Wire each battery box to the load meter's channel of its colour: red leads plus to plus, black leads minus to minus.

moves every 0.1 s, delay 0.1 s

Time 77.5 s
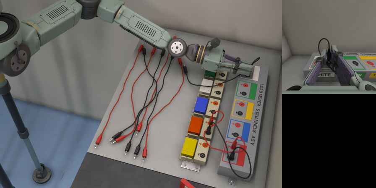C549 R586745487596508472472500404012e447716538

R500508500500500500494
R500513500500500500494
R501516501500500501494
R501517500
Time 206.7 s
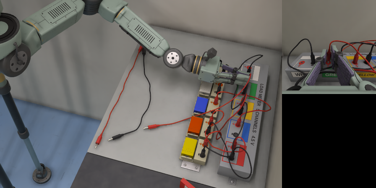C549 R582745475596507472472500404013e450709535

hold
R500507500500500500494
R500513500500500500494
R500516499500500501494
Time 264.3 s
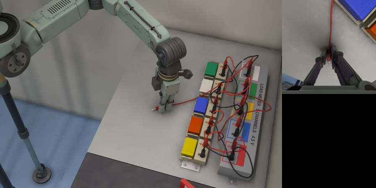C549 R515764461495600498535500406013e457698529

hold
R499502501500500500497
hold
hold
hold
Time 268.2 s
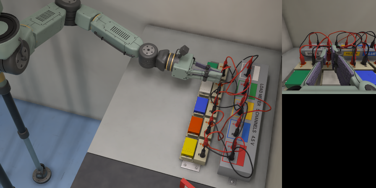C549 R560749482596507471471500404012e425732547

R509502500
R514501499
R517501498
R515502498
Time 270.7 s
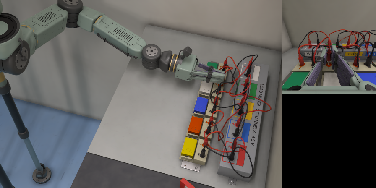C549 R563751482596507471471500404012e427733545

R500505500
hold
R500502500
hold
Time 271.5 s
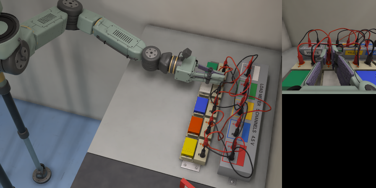C549 R563752482596506471471500404013e427736545

R501519500
R501520500
R502521499
R502520499
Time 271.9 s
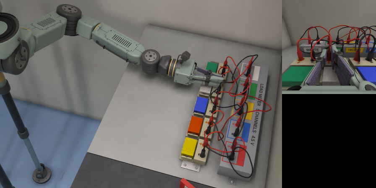C549 R562755482596504471471500404012e425742543

hold
hold
R502512499
R502506499
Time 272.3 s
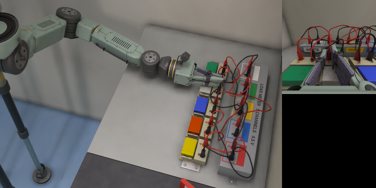C549 R562755482596504471471500404012e425743543

R502501499
R502499499
R501498499
hold
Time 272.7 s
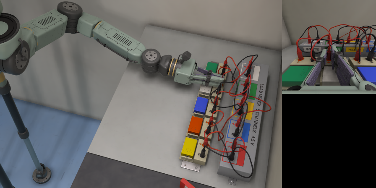C549 R562755482596507471471499404012e426738544

hold
R501498499501500500510
hold
hold
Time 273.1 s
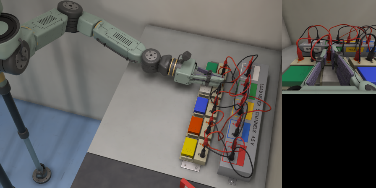C549 R563755482596507471471500404015e427737544

R501500500
hold
hold
R496499501
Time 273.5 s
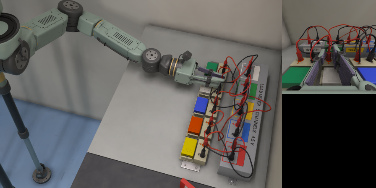C549 R563755482596507471471500404022e427737544

R490498503
R483494506
R479488507
R477479506499498500500
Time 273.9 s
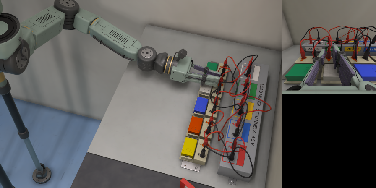C549 R556752484596507472472500404022e421734547

R478470505497495499500
R476463502497490500500e489471510
R471462496498486504500
R466470490501486510500
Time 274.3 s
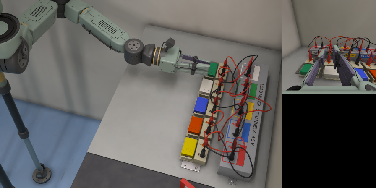C549 R546738484598508484484496401022e417720552

R464483488504489517500
R472494490505493517500
R486499495
hold
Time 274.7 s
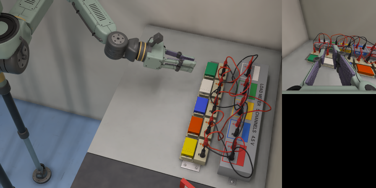C549 R534733480596527496496500400022e419695550

hold
hold
hold
R489504497504503510540
R478508495506506519540e488447491
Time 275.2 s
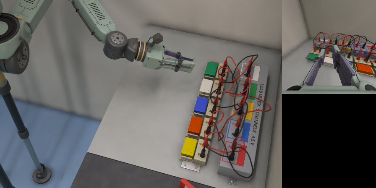C549 R534734480595529496496500400022e418690550

R473508494505511518540e478464496
R475510494501515514540e472484502
R481508496499514508540e474496504
R487504497498511505533e480502504
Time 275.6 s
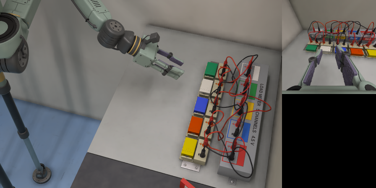C549 R523737478584551483479502402049e408680549

R493501498498506502500e489501502
Re496500501
R500501500
hold
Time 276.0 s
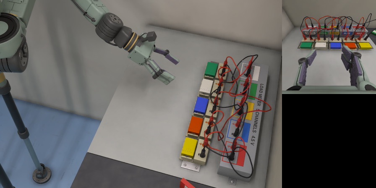C549 R520738477581553476471500404078e406681550

hold
hold
hold
hold
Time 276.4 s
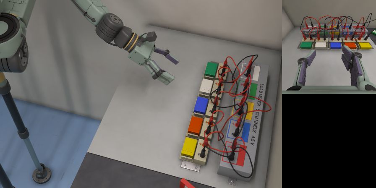C549 R521738477581553476471500404078e406681550

hold
hold
hold
hold
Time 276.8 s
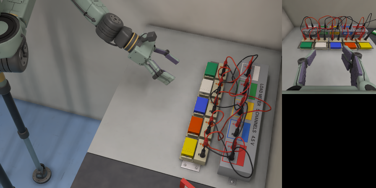C549 R521738477581553476472500404078e406681550

done
